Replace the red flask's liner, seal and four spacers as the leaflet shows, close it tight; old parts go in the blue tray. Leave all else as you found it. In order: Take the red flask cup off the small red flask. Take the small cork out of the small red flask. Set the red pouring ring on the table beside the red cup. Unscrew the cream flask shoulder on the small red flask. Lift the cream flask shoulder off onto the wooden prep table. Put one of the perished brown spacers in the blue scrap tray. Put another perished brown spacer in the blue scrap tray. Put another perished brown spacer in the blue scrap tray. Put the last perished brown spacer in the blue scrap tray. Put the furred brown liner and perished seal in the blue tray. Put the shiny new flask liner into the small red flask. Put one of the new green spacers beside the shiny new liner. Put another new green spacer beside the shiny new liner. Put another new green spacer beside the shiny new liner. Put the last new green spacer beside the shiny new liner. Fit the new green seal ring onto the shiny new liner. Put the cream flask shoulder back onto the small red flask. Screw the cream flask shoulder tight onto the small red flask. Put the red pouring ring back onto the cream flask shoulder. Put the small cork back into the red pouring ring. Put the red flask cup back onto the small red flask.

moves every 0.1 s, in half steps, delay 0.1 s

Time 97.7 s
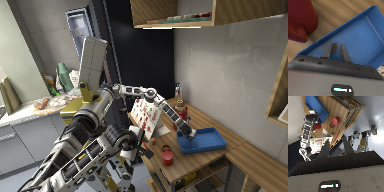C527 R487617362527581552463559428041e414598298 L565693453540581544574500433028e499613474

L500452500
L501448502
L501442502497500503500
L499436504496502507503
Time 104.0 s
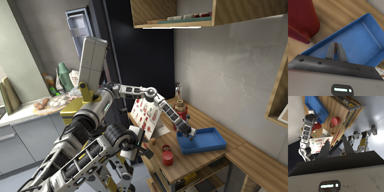C527 R487617362527581552463559428041e414598298 L565692454542577548575500434012e499614473

hold
hold
L500500500500500500516
hold
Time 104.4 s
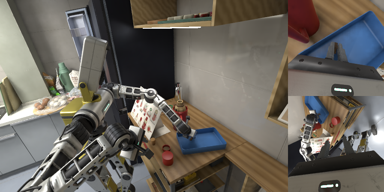C527 R487617362527581552463559428041e414598298 L565692454542577548575500434021e499615473

hold
hold
hold
hold
L500482500
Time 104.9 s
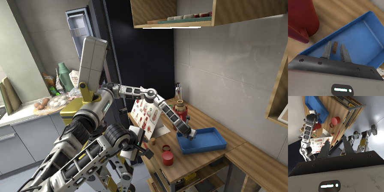C527 R487617362527581552463559428041e414598298 L565692454542577548575500434028e499615473

L500462500
L500450500
L498446501
L499438502501506504500e506450521
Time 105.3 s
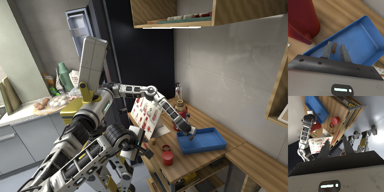C527 R487617362527581552463559428041e414598298 L565684454542577548575500434028e500608476

L499432504501512510503e505444528
L495418512500518516500e502436539
L490408517501526520500
L488402524499530521500
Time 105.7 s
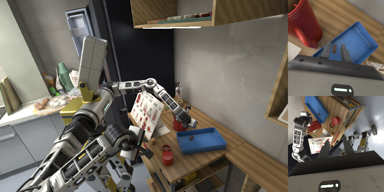C527 R487617362527581552463559428041e414597298 L564667455541580544567507426031e500593485

L485404529499532521500
L483408538500536523500
L479414545500540525500
L475420554498546525500
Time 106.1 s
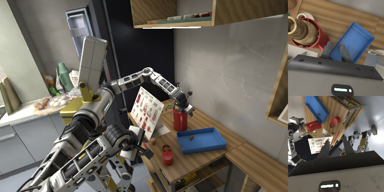C527 R487617362527581552463559428041e414597298 L561646463537587533543516411031e496581501

L471430563497554526500
L466446573497560526500
L461462581495568526500
L459482586492574525500
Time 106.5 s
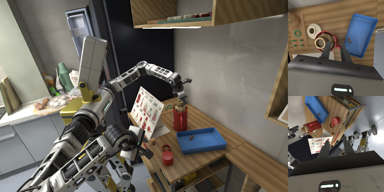C527 R487617362527581552463559428041e414597298 L554632477530594516499517402031e485578523

L459502586491580521500
L461524579488584518500
L466540567487582514500
L480544541489560507500
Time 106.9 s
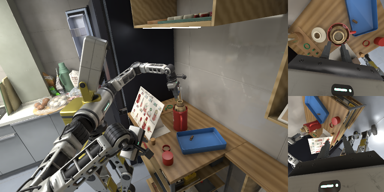C527 R487617362527581552463559428041e414597298 L545634495518598493440505420031e473586539

L491540515492536502500
L498524501496518501500
hold
hold
